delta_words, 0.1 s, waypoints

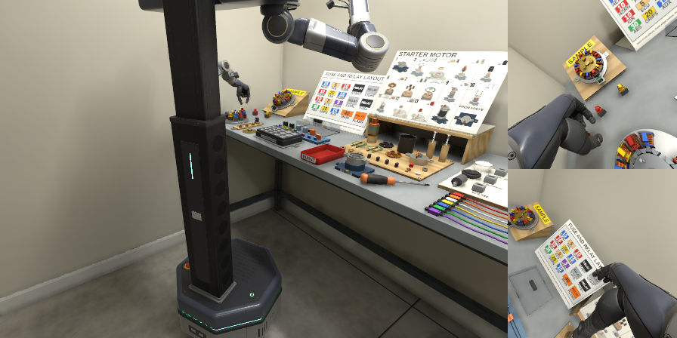R 414 30 1289, 0 100 0, 50 0 87, 96, tips 15 -12 123, 21 106 124, 4 106 125, -13 107 122, -28 104 102. L -62 313 1701, 6 100 3, -83 7 -56, 11, tips 15 -28 125, 15 -65 125, 6 -43 73, -10 -40 66, -22 -39 59. Base. Camera 1267, 0 40 91, 100 1 0

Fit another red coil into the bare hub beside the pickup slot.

R right 0 tipaway 0 L right 48 down 14 away 34 ccw 13 close 1t500500500i500500500m500500500r500500501l500500500 B500500500
